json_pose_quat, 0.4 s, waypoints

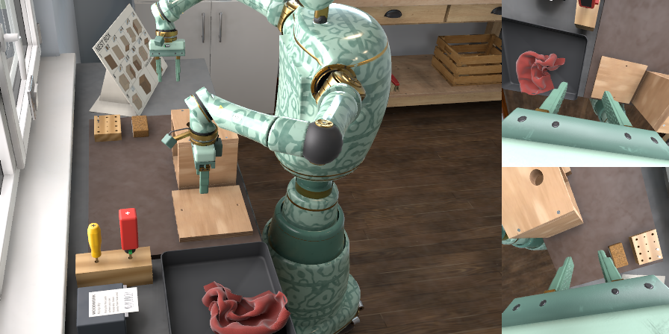R 461 -237 263, -1 26 -96, 99 -9 -4, 46. L 416 339 286, 1 0 -100, 0 -100 0, 66. Base. Camera 558 1526 1215, -17 -78 -59, -98 17 6
{"right": {"position": [0.461, -0.237, 0.263], "rotation": [0.103, -0.734, -0.666, -0.085], "gripper": 0.046}, "left": {"position": [0.416, 0.339, 0.286], "rotation": [0.000, 1.000, -0.001, 0.003], "gripper": 0.066}, "base": [0.000, 0.000, 0.000]}

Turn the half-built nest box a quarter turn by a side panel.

{"right": {"position": [0.470, -0.205, 0.251], "rotation": [0.142, -0.566, -0.808, -0.081]}, "left": {"position": [0.417, 0.340, 0.286], "rotation": [0.001, 1.000, -0.001, 0.003]}}
